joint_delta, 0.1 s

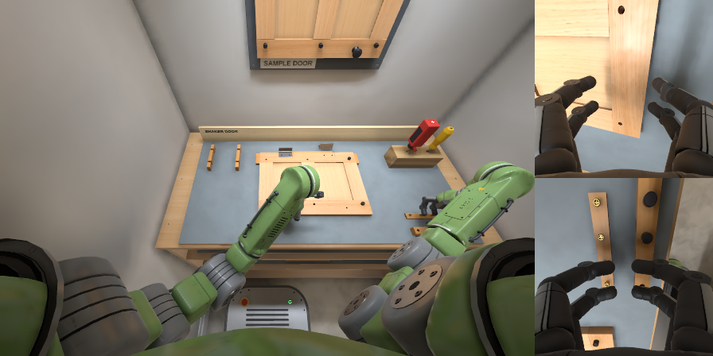R joints 53 -3 71 39 131 135 -102, 365 -565 57, 1 0 -100, -100 0 -1, 18, tips 18 -17 130, 18 17 131, -18 17 131, -18 -17 131. L joints -45 -1 33 92 109 148 159, 424 -81 66, 26 -1 -97, -97 0 -26, 69, tips 19 42 147, 18 -43 146, -18 -43 147, -18 42 146. Torso joints 723. Base. Head 0 56. Camera 104 -3 707, 56 0 -83, 0 -100 0

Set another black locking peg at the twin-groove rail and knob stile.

R538505496492503489468499t500501500i500500500m500500500r500500500 L500500500500500500500500t500500500i500500500m500500500r500500500 B500500500
